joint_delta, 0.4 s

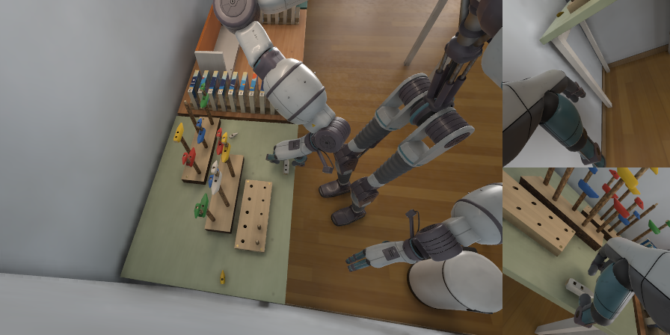R joints 93 13 -129 121 38 -101 145, 433 -10 791, 0 -15 -99, 91 -41 6, 26, tips 24 26 133, 25 91 136, 8 55 93. L joints -32 13 18 121 30 -41 -13, 249 382 653, 0 0 -100, -100 0 0, 119, tips 21 14 152, 30 -130 154, 6 -130 154. Torso joints 531. Base. Camera 622 402 1627, -6 -46 -89, -96 28 -8

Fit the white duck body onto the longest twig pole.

R491499496490490505500493t500505500i501495500m500500500 Lt500500500i500500500m500500500 B500500500
